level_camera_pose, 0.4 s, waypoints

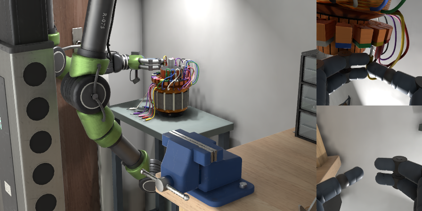R 192 673 1459, 77 0 64, -64 -1 77, 14, tips 0 -16 130, 12 15 131, -12 15 131. L 20 489 1967, 96 -1 -26, 27 7 96, 0, tips 0 6 127, 12 -8 130, -12 -9 131. Base. Camera 672, 0 32 95, 100 1 0
R548668615577500564436499577014t500500500i500500500m500500500 L505622742596499474527507596000t500500500i500500500m500500500 B500500500

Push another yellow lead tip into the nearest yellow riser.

Rm500501500 L504623742596490475525505597000t500489493i500510494m500510494
